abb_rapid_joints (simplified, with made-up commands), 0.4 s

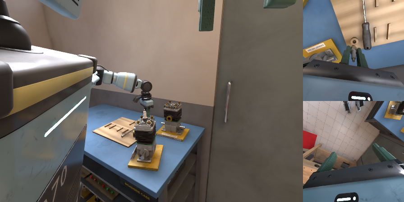R joints 143 19 -77 85 -53 115 -102, 358 -75 534, 0 0 -100, 0 100 0, 110. L joints 62 95 -66 87 95 -72 10, 320 660 98, 0 0 -100, -32 95 0, 20. Torso joints 486. Base. Camera 236 -255 489, 12 95 -30, 99 -14 -4
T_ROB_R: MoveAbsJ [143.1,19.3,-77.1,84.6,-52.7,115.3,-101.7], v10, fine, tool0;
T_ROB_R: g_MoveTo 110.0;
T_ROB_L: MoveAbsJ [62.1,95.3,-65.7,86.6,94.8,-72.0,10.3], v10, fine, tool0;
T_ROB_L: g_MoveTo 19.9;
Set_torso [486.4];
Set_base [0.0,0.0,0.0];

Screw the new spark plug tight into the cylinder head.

T_ROB_L: MoveAbsJ [68.7,91.5,-52.0,86.7,90.6,-91.9,47.1], v300, fine, tool0;
T_ROB_L: g_MoveTo 0.5;
Set_base [-0.1,0.0,0.0];
